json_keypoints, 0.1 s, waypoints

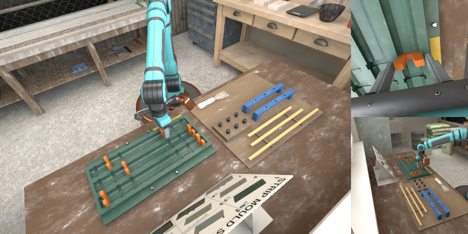R 430 -515 55, 0 0 -100, -93 36 0, 61. Base. Camera 822 -851 695, -45 50 -74, 80 59 -9
{"arm": {"points": [430.4, -515.2, 174.7, 467.8, -529.4, 54.6, 392.3, -500.6, 54.9]}, "base": [0.0, 0.0, 0.000]}

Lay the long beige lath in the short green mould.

{"arm": {"points": [429.9, -515.0, 176.7, 465.8, -528.7, 56.7, 394.1, -501.3, 56.7]}, "base": [-0.1, 0.2, 0.000]}
